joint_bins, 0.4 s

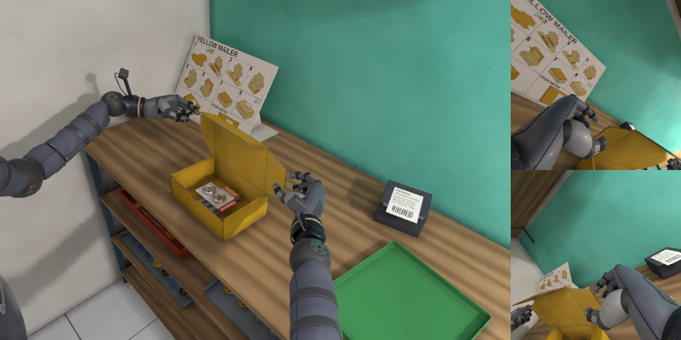R joints 58 40 -71 87 -7 2 144, 661 -39 1005, 15 96 -24, 97 -9 23, 18, tips 15 23 124, 15 69 125, 7 44 74, -10 40 66, -21 39 59. L joints 28 34 8 72 96 -57 20, 661 349 1000, 28 -95 -15, -96 -29 1, 18, tips 15 -24 124, 15 -70 126, 6 -43 74, -10 -40 66, -22 -39 60. Torso joints 676. Base. Camera 189 -424 1501, 55 57 -61, 75 -66 6

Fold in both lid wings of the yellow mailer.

127 127 126 138 154 94 149 48 128 128 128 128 128 128 128 128 128 128 128 128 128 128 128 128 128 128 128 128 128 128 46 128 128 128 128 128 128 128 128 128 128 128 128 128 128 128 128 128 128 128
